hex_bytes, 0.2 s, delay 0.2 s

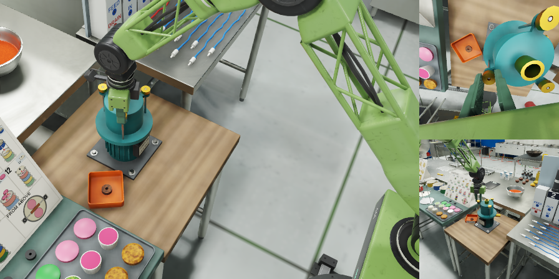R -114 956 802, 0 100 0, 2 0 100, 23. Base. Camera 1190, 10 78 62, 99 -12 0

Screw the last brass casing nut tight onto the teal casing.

800800800800800800A70800800800
